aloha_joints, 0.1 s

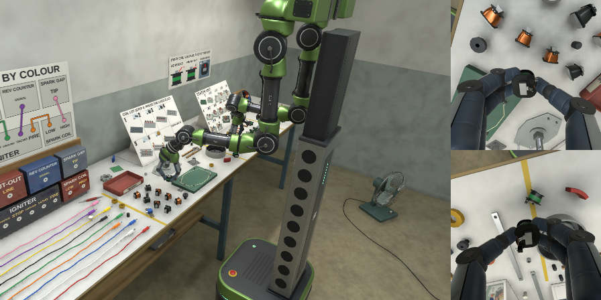R joints -17 -9 104 -37 -108 -74, 388 -190 109, 1 2 -100, 12 99 2, 15, tips 0 -16 144, 12 16 146, -12 16 146. L joints 21 -11 102 -6 -51 -171, 429 363 85, 0 0 -100, 88 47 0, 15, tips 0 16 144, 12 -16 146, -12 -16 146. Torso joints 774. Base. Camera -418 1414 914, 43 -79 -45, -85 -51 9
[0.364, -0.200, 1.786, -0.102, -0.891, -2.983, 0.12, 0.000, 0.016, 0.144, 0.012, -0.016, 0.146, -0.012, -0.016, 0.146, -0.295, -0.149, 1.814, -0.650, -1.892, -1.294, 0.12, 0.000, -0.016, 0.144, 0.012, 0.016, 0.146, -0.012, 0.016, 0.146, 0.774, 0.000, 0.000, 0.000]

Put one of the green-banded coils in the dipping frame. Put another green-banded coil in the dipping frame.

[0.364, -0.201, 1.788, -0.102, -0.892, -2.983, 0.00, 0.000, 0.007, 0.141, 0.012, -0.008, 0.143, -0.012, -0.007, 0.143, -0.068, -0.091, 1.778, -0.557, -1.964, -0.980, 0.00, 0.000, -0.008, 0.141, 0.012, 0.009, 0.143, -0.012, 0.007, 0.142, 0.774, 0.000, 0.000, 0.000]
